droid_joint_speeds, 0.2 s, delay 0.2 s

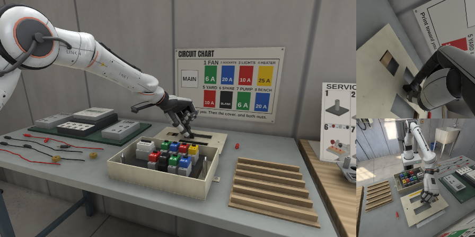R joints -5 37 78 -62 33 21, 857 -44 864, 14 -49 -86, 99 10 10, 0, tips 21 51 177, 23 79 178, 8 62 105, -14 57 94, -30 55 85. Torso joints 372. Base. Camera 108 -402 1189, 84 46 -30, 47 -88 -1

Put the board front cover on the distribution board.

[0.00, -0.06, -0.05, 0.13, 0.07, -0.19, 1.00, 0.000, 0.000, 0.000, 0.000, 0.000, 0.000, -0.001, 0.001, -0.015, 0.000, 0.000, -0.017, 0.002, 0.002, -0.016, 0.000, 0.000, 0.000, 0.00]
